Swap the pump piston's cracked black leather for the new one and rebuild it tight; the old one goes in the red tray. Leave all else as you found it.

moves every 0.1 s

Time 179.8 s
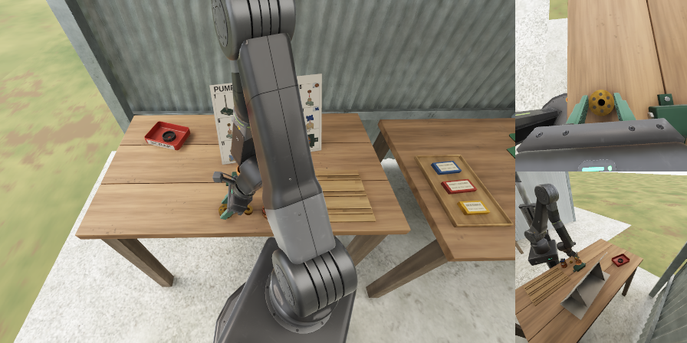C552 R471677347450587498496500600046e498532344 E526551

R501499499500500500490
hold
hold
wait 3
R501493499
R501485499
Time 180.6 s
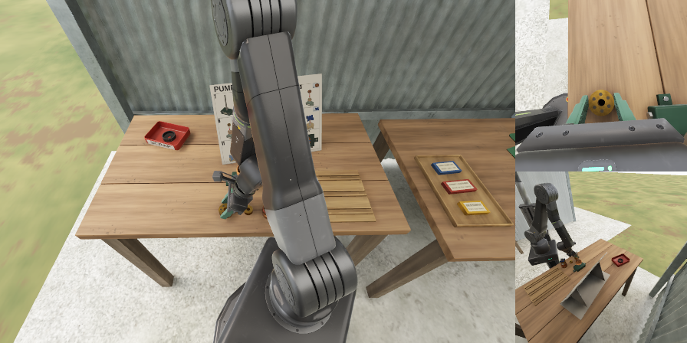C552 R471675347450587498496500600046e498531343 E526551

R501473499
R501462500
R501453501
R502449503
R503447506
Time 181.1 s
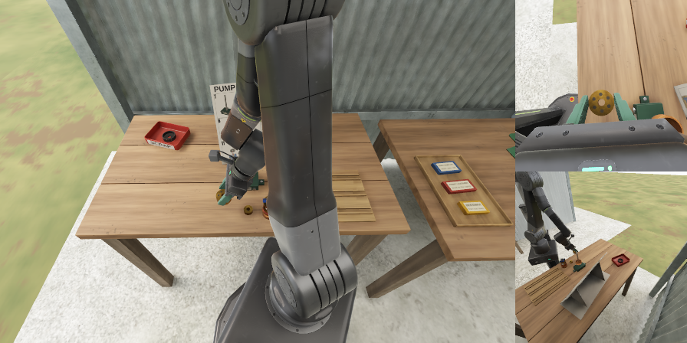C552 R472653348450587498496500600046e506516320 E526551

R505448509
R507450512
R508451517
R511455523
R515461530
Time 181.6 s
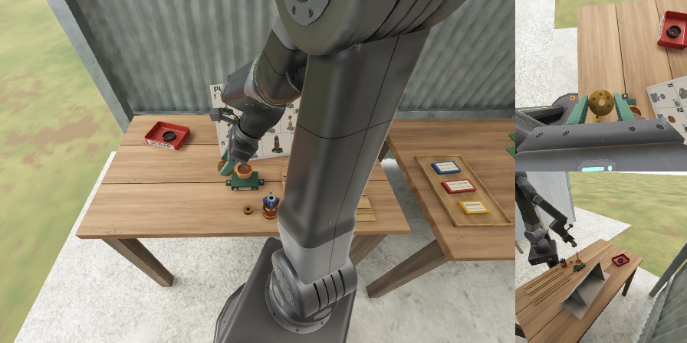C552 R476628358451587498496500600046e518508297 E526551

R518471537
R520480541
R520493541
R518503536
R512510523
